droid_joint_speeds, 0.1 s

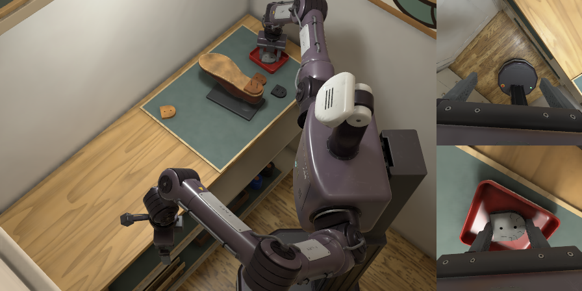R joints 16 99 -88 61 -23 35 -2, 128 -756 27, 0 1 -100, -98 20 0, 56. L joints 139 26 -128 98 -72 41 154, 490 149 360, 0 0 -100, 0 -100 0, 110. Torso joints 776. Base. Camera 386 670 1669, -2 -52 -85, -100 2 1

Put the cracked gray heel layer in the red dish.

[-0.01, -0.01, 0.02, -0.01, -0.04, 0.00, -0.02, 0.37, 0.00, 0.00, 0.00, 0.00, 0.00, 0.00, 0.00, 0.00, 0.000, 0.000, 0.000, 0.00]
